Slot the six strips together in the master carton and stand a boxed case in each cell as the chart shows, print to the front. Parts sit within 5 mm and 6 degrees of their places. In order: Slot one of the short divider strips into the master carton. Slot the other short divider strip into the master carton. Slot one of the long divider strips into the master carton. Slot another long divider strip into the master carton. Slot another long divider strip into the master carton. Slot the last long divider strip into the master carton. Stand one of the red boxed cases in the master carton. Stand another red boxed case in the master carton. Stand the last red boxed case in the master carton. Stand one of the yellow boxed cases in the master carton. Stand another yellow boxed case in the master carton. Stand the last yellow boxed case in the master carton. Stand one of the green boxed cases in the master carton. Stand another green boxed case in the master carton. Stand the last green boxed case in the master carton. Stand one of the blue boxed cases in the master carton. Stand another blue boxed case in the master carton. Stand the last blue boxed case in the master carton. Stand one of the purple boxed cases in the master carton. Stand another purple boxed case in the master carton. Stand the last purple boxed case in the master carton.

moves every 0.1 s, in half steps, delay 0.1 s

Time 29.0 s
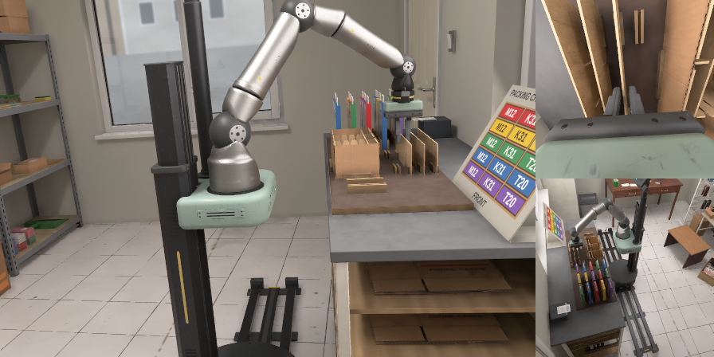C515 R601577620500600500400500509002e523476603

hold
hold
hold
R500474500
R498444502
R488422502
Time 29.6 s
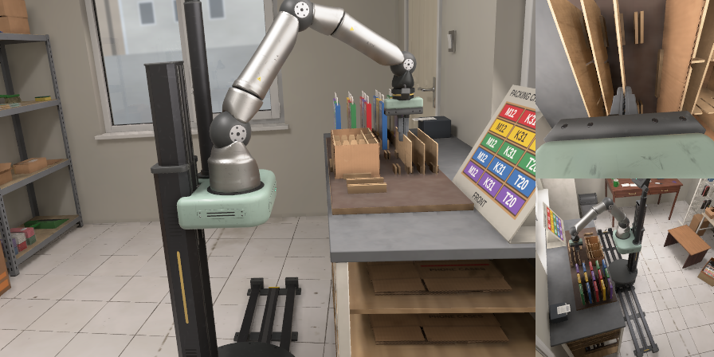C515 R601573620500600500400500509002e522476603

R474416501
R452414503498500502500
R432420508496500502500
R414434510
R404454509498500500500
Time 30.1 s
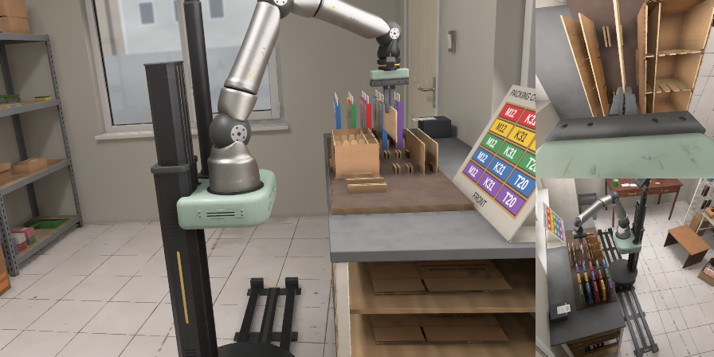C515 R586549622500600498400500509002e503464597

R406482508498500500500
R416504508498500502500
R440512506498500502500
R462510503
R482506502
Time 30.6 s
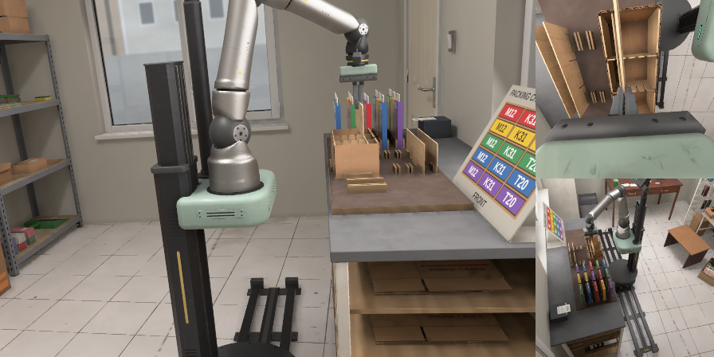C515 R566549623500600497400500509002e489459590

hold
hold
hold
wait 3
R500510500
R500520502
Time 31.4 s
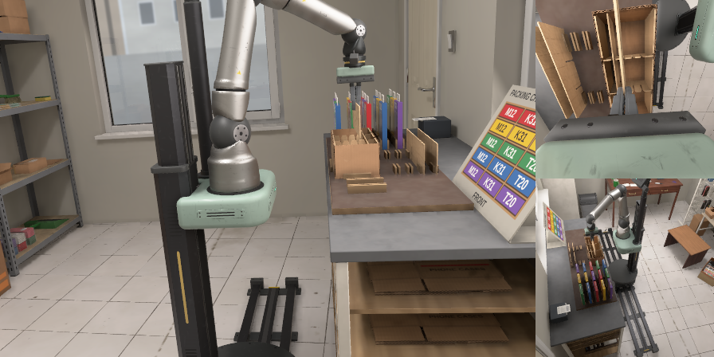C515 R566550623500600497400500509002e489459590

R500518504
R500512506
R500512504
R500516502
R500526498502500500500
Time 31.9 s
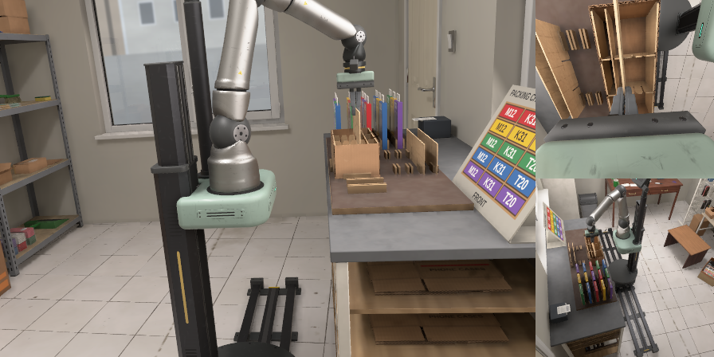C515 R566554624500600497400500509002e490460591

R500536496504500500500
R500542496504500500500
R500542496504500500500
R500542498
R500542500
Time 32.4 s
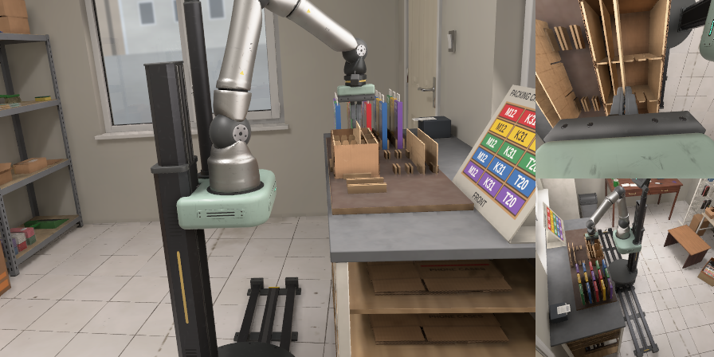C515 R566564623499600500400499509002e493460593

R500544500
R500546500
R500538500
R500526500
R500510500
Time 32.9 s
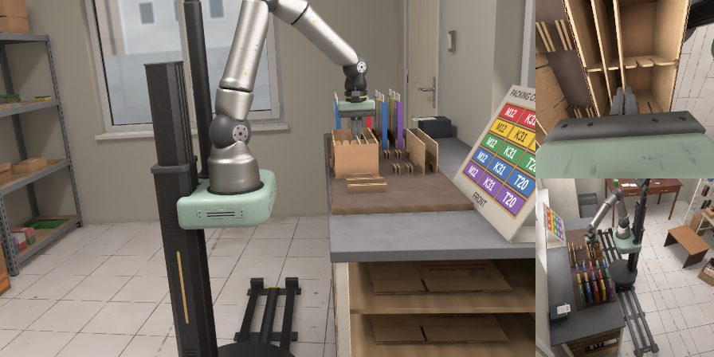C515 R566576623499600500400499509002e499463597

R500502500
R500502500
hold
R500502500500500500514
hold
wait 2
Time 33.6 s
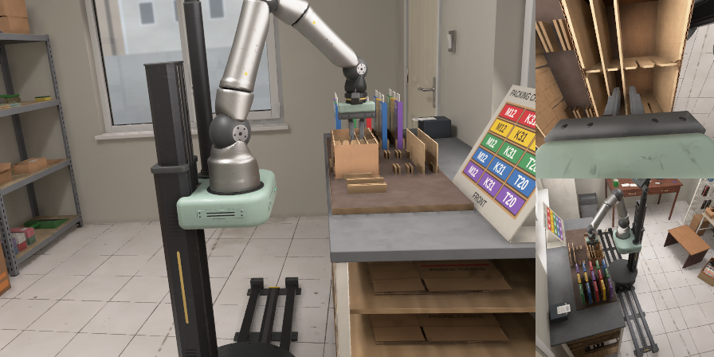C515 R566576623499600500400499509016e499463597

R500496500
R500476500
R502452500
R508442502
R518446504
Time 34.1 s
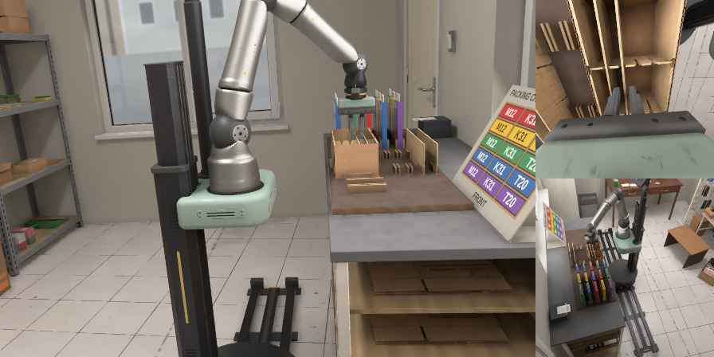C515 R566571623500600500400500509016e497462595

R548462509
R578480514
R596500519
R600510519
R602518519e577546542
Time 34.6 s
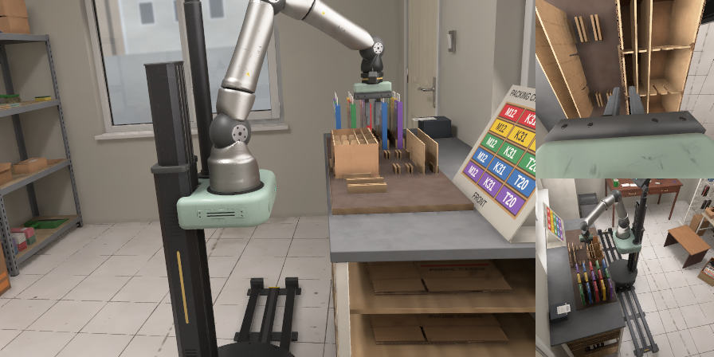C515 R582562627499600500400499509016e505465599

R600520519
R588520518
R574518514
R554512509
R534508507
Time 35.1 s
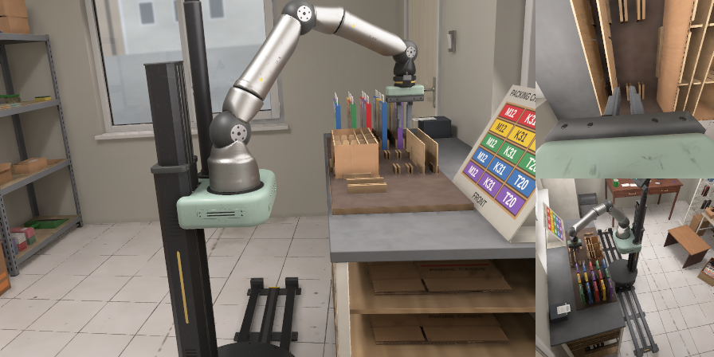C515 R608568631499600500400499509016e527481608

R516504502
hold
hold
hold
hold
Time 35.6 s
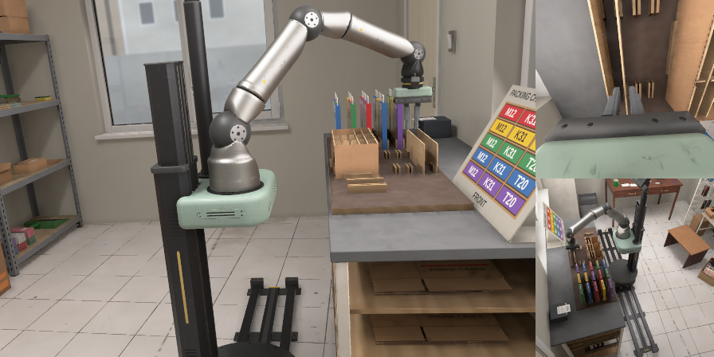C515 R612568632499600500400499509016e529482609

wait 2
R497510480
R495520456
R495526444
R495530448
R497530466
